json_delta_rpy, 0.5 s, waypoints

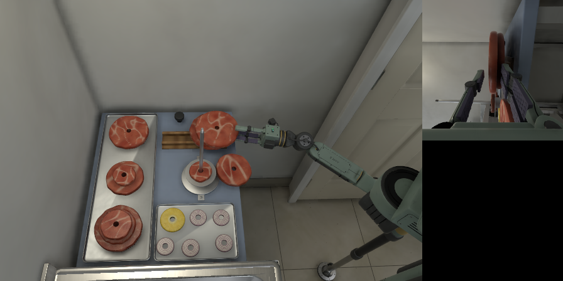R 748 -46 49, 83 56 4, 3 2 -100, 34. Base. Camera 388 591 1089, 33 -43 -84, -75 -66 4

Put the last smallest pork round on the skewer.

{"arm": {"position": {"x": -31.7, "y": -19.7, "z": 15.5}, "rotation": {"roll": -0.8, "pitch": -0.1, "yaw": 0.4}}, "base": {"forward": -0.1, "left": -0.2, "turn_left": 0.0}}
